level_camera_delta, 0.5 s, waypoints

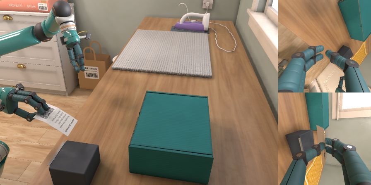R -295 435 597, 95 24 -19, 23 -97 -4, 0, tips 0 -6 145, 12 7 146, -12 7 146. L -235 426 880, 28 86 -42, 49 -51 -71, 3, tips 0 11 145, 12 -10 146, -12 -10 146. Base. Camera 1382, 0 53 85, 100 0 0

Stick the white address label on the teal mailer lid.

R486487551500499500500t500511495i500492496m500491496 L500500500500500500501t500500500i500500500m500500500 B500500500
